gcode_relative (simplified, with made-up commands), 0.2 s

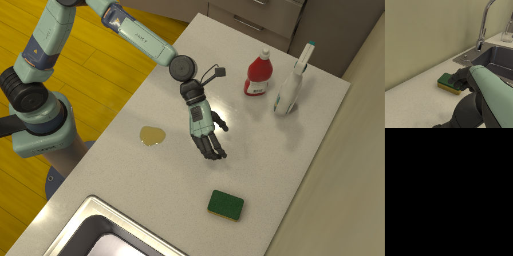R 568 -380 114, 47 -43 -77, -42 -88 23, 82, tips 15 -2 124, 21 96 125, 3 96 125, -12 97 122, -27 97 106. Camera 357 -775 1100, 13 42 -90, 96 -29 0

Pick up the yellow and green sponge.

G91 G1 X-22.6 Y-40.3 Z-6.5 A0.1 B0.0 C-3.9 S82.8
